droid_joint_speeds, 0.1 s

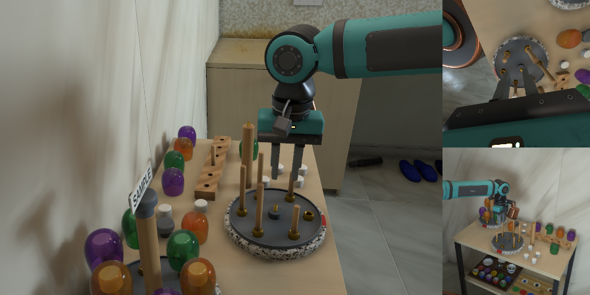R joints 26 -7 109 0 78 68, 526 -223 945, 0 0 -100, 100 -6 0, 27. Camera 620 371 1316, 4 -88 -47, -100 -4 0

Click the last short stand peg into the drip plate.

[0.10, 0.36, -0.38, 0.00, 0.03, -0.10, 0.74]
